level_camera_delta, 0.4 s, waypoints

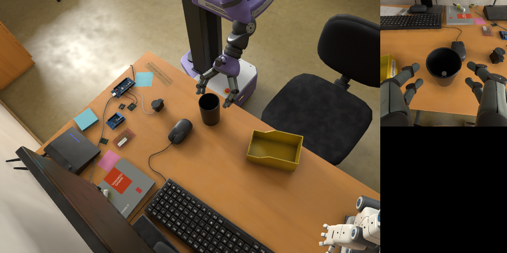R -20 816 552, -44 65 -62, -81 0 58, 92, tips 18 -54 147, 18 54 147, -18 54 147, -18 -52 147. Camera 923, -11 87 47, 99 13 0

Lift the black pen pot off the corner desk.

R485537477499499500492t500505500i500495499m500495499r500507500
